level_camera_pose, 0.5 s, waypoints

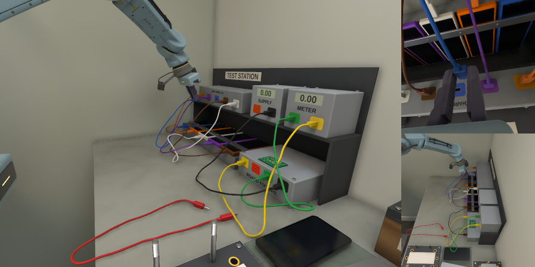R -24 90 780, 38 91 17, -44 2 90, 15. Base. Camera 275, 1 28 96, 100 -2 0
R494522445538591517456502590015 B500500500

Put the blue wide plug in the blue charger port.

R506522444539591517456502590000
